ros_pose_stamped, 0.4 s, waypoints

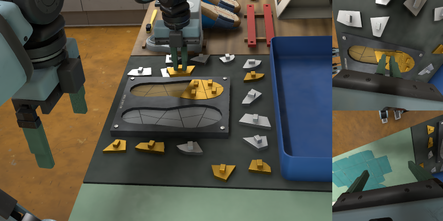R 424 -145 299, 0 0 -100, 0 100 0, 110. L 463 405 75, 0 0 -100, 99 10 0, 11. Base. Camera 715 -589 695, -23 77 -60, 97 23 -9
right_pose: {position: {x: 0.4238, y: -0.1448, z: 0.2990}, orientation: {x: 0.000, y: -1.000, z: 0.000, w: 0.000}}
right_gripper: {position: 0.1100}
left_pose: {position: {x: 0.4625, y: 0.4052, z: 0.0754}, orientation: {x: -0.669, y: -0.743, z: -0.001, w: 0.001}}
left_gripper: {position: 0.0114}
base: {forward: 0.0000, left: 0.0000, turn_left: 0.000}

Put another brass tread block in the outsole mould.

right_pose: {position: {x: 0.4239, y: -0.1447, z: 0.2989}, orientation: {x: 0.000, y: -1.000, z: 0.000, w: 0.000}}
left_pose: {position: {x: 0.4517, y: 0.3938, z: 0.0541}, orientation: {x: -0.670, y: -0.742, z: 0.001, w: 0.001}}
left_gripper: {position: 0.0004}
base: {forward: 0.0001, left: 0.0003, turn_left: 0.000}
